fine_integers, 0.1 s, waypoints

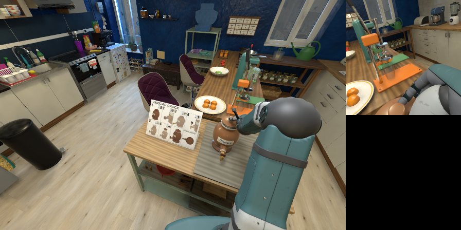R 664 -213 1150, 73 29 -62, 35 -94 -3, 12, tips 15 27 124, 15 64 125, 7 45 63. Base. Camera 25 173 1724, 76 0 -65, 0 -100 0
66418,-21263,114960,-26396,-4606,-12615,1249,1458,2691,12417,1504,6395,12515,659,4486,6294,0,0,0

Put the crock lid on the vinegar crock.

66361,-21303,114447,-26361,-4627,-12626,0,1858,4991,11617,1858,4210,11722,657,4490,6288,1,-1,2
